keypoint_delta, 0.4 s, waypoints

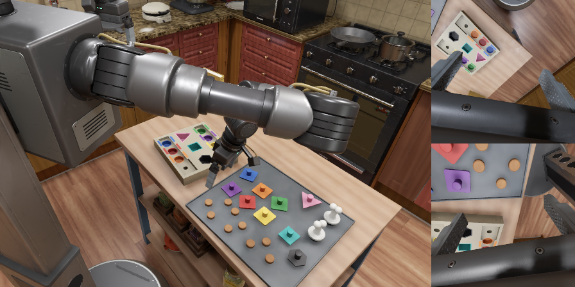R 30 664 660, -23 97 4, -54 -9 -84, 110. L -279 341 839, 0 100 0, -92 0 38, 110. Base. Camera 832, 2 64 77, 100 -2 0

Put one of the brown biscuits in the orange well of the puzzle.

R455513516449491514575514472 L499500500 B500500500
